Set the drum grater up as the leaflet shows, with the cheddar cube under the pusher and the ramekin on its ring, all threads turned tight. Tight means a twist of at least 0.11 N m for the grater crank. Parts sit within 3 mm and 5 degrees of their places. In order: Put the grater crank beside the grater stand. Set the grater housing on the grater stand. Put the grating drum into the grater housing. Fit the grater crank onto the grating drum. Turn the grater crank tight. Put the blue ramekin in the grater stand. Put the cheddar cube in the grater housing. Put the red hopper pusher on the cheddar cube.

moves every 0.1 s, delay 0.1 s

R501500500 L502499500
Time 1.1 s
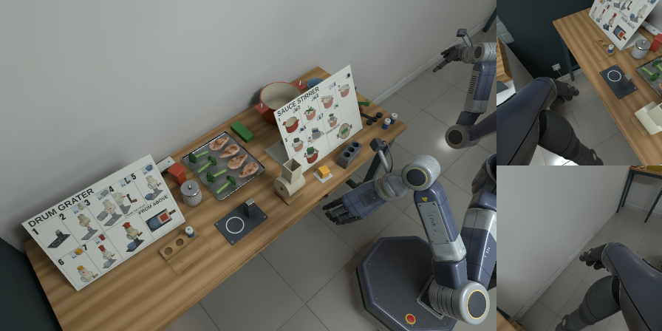C554 R695726539457584532557498582096t515488623i521606624m504606625r487607622l472604602e701750461 L564708371492587549584479551096t515512623i521394624m504394625r487393622l472396602e617704302

hold
Ri501500500r500489501l500498501
Ri502500500m501500500r500458494l502476507
Ri502500500m502500500r502437467l506446496
Rm502500500r503450448l507440468
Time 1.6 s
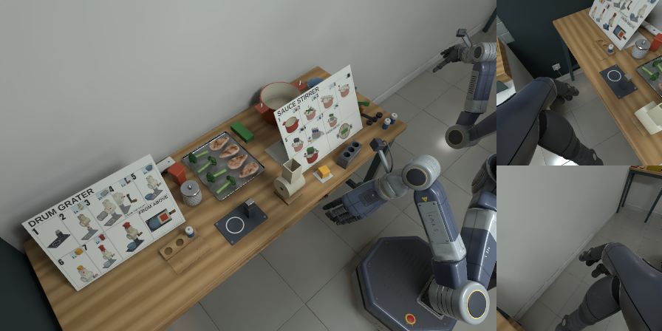C554 R695726539457584532557498582096t515488623i523605624m505606625r487576620l473588608e701750460 L564708371492587549584479551096t515512623i521394624m504394625r487393622l472396602e617704302

Rl505462455
Rl501489465
Rl500500486
Rt500501500i500498501m500499500r500501495l500501494
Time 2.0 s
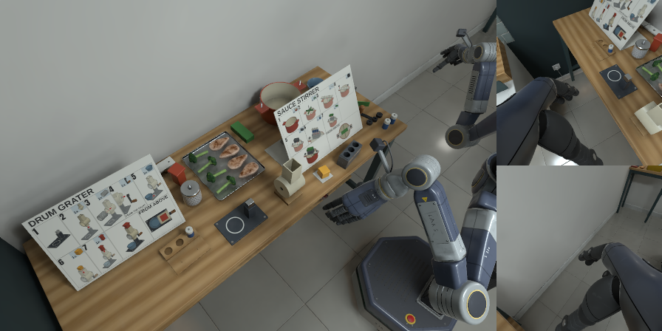C554 R695726539457584532557498582096t515488623i523606624m506606625r490539571l478538564e701750460 L564708371492587549584479551096t515512623i521394624m504394625r487393622l472396602e617704302

R496504499500501500500t500509501i500488501m500491500
R486511497500502500500t500511501i500486501m500488500
R475518496500503499500t500514501i501489500m500488500
R466524495501503499500t500512500i501490500m500488500
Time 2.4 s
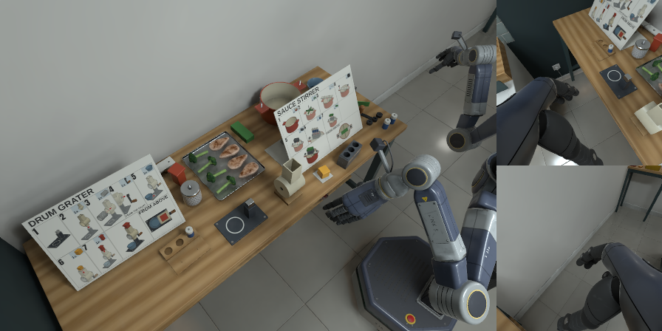C554 R691729539458584533559498581082t515498624i523592626m506596625r490540566l479539560e702751458 L564708371492587549584479551096t515512623i521394624m504394625r487393622l472396602e617704302

R462527494501504499500t500513500i500489500m500488500
R461528494500505498500t500513500i500489500m500488500
R460528494500505498500t500502500i500500499m500496500
R460529494501504499500t500509499i500497499m500496499r500500499l500501499
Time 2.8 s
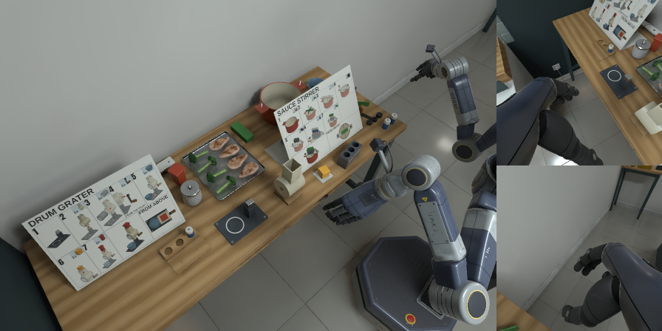C554 R674741536462585536564496577053t515513624i524580626m506582625r490540566l479539560e705754450 L564708371492587549584479551096t515512623i521394624m504394625r487393622l472396602e617704302

R460529494501504499500t500502500i500496500m500496500r500500499l500501500
R460528494500505499500t500504500m500495500r499500500
R460528494500505499500t500508499i500496500m500496499r500500499l501500500
R460529494500504499500t501520497i499491499m500491498r500500497l501500497
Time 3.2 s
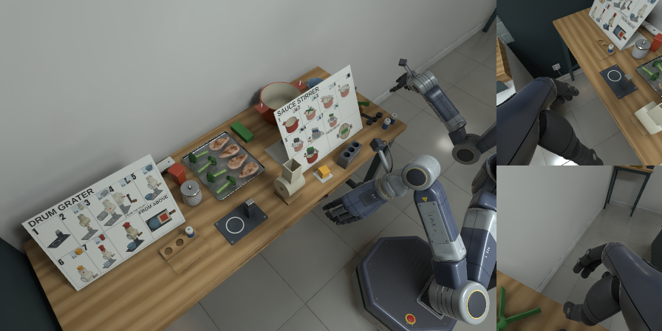C554 R655754534467586539569494572045t515517624i524577625m506577625r490540566l478539560e703754447 L564708371492587549584479551096t515512623i521394624m504394625r487393622l472396602e617704302

R462527494500504499500t500503500i500497500m500498500r501500500l501500500
R465525494500504499500t500492501i500503500m500502501r500500501l500500501
R471521495500503499500
R478516496500502499500
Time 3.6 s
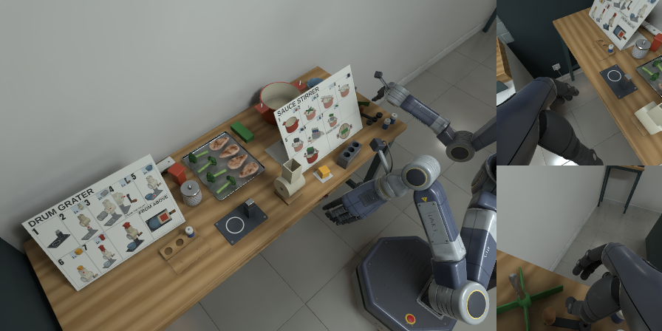C554 R639766532471587541573492568039t515521624i524575625m506575625r490540565l479539559e695750448 L564708371492587549584479551096t515512623i521394624m504394625r487393622l472396602e617704302

R487509498t500498500
R496503500500501500500
R501500500 L502499500
hold
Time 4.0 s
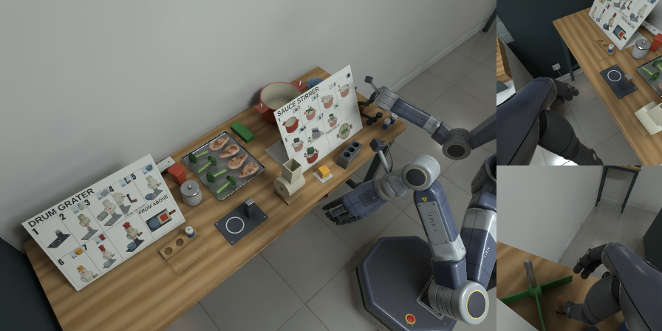C554 R634769531473587542575491566044t515517624i524577625m506576625r490540566l479539560e691748449 L564708371492587549584479551096t515512623i521394624m504394625r487393622l472396602e617704302

hold
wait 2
R502499501
R503499501
hold
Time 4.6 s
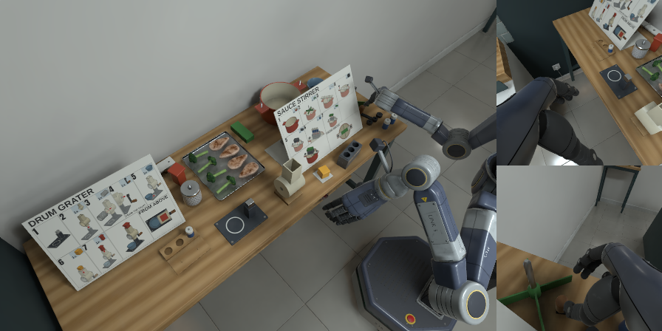C554 R634769531473587542575491566044t515517624i524577625m506576625r490540566l479539560e691748449 L564708371492587549584479551096t515512623i521394624m504394625r487393622l472396602e617704302

hold
hold
R497508499500499500500
R493516499500498501500t500504500i500497500m500496500
R493519500500498501500i500496500
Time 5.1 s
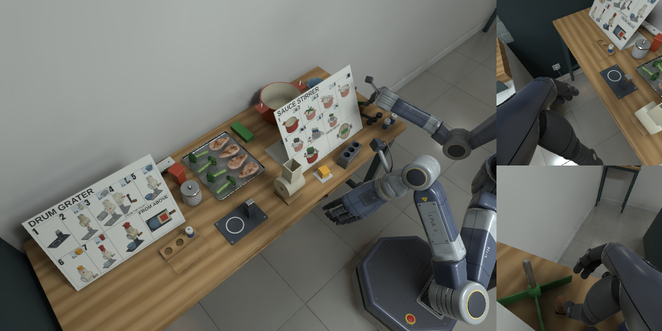C554 R633771531473587542574491566044t515517624i524577625m506576625r490540566l479539560e691748449 L564708371492587549584479551096t515512623i521394624m504394625r487393622l472396602e617704302

R494517501500498500500t500501500i500501500m501500500
R495515503t500505500i500498500m500499500l500500499
R497514504t500501500l500499500
R497513505t500504499m500497499
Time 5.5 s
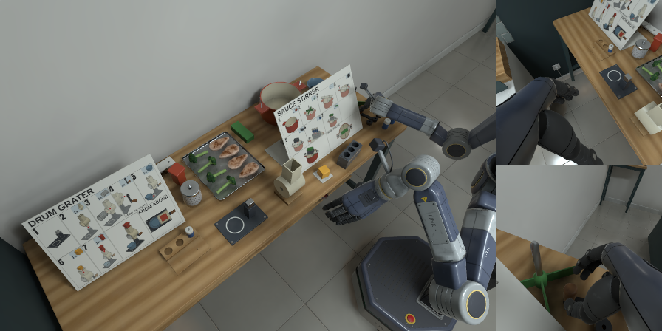C554 R630779531472587541573491568039t515521624i524575625m506574625r490540566l479539559e691748450 L564708371492587549584479551096t515512623i521394624m504394625r487393622l472396602e617704302

R498511505t500499500m500499500
R499506503
Rm500501501
hold
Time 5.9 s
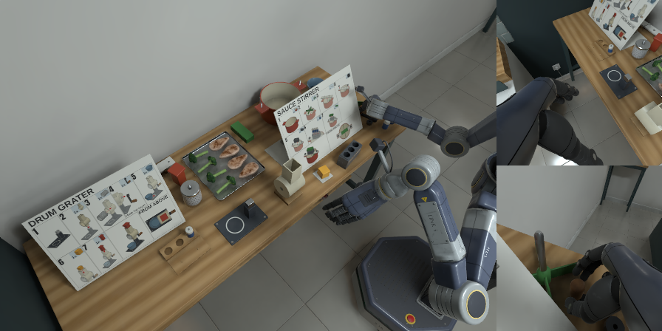C554 R629784533472587541573491568035t515523624i524572625m506572625r490540566l478539560e690747451 L564708371492587549584479551096t515512623i521394624m504394625r487393622l472396602e617704302

Rt500503500i500497500m500496500
Rt500504500i500496500m500495500
Rt500504500m500495500
Rt500504500i500496500m500495500
Rt500503500i500496500m500495500
